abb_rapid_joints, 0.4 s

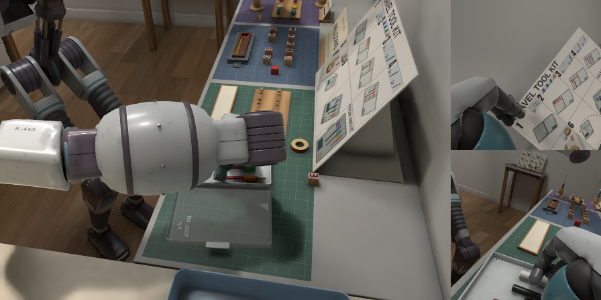R joints 112 36 -89 87 129 -86 -70, 634 -68 29, -34 -6 -94, -53 84 14, 25, tips 24 26 134, 25 90 135, 9 54 92. L joints 87 73 -12 125 80 -104 38, 570 408 368, 0 0 -100, -100 0 0, 119, tips 21 14 152, 30 -130 154, 6 -130 154. Torso joints 348. Camera 1068 -568 643, -48 57 -66, 78 62 -3
T_ROB_R: MoveAbsJ [111.5,35.9,-89.5,87.2,129.4,-85.8,-70.1], vmax, fine, tool0;
T_ROB_R: g_MoveTo 25.4;
T_ROB_R: Set_thumb [24.0,26.1,133.6];
T_ROB_R: Set_index [24.7,89.6,135.4];
T_ROB_R: Set_middle [8.8,54.3,92.0];
T_ROB_L: MoveAbsJ [86.8,72.9,-11.8,125.2,79.8,-104.0,38.2], vmax, fine, tool0;
T_ROB_L: g_MoveTo 119.0;
T_ROB_L: Set_thumb [21.4,13.5,151.9];
T_ROB_L: Set_index [29.9,-129.6,153.6];
T_ROB_L: Set_middle [5.8,-130.1,154.5];
Set_torso [348.1];

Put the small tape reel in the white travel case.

T_ROB_R: MoveAbsJ [111.8,36.5,-89.5,88.2,128.7,-85.2,-69.7], vmax, fine, tool0;
T_ROB_R: g_MoveTo 27.4;
T_ROB_R: Set_thumb [23.9,24.9,133.2];
T_ROB_R: Set_index [24.2,90.6,135.3];
T_ROB_R: Set_middle [8.8,54.3,93.0];
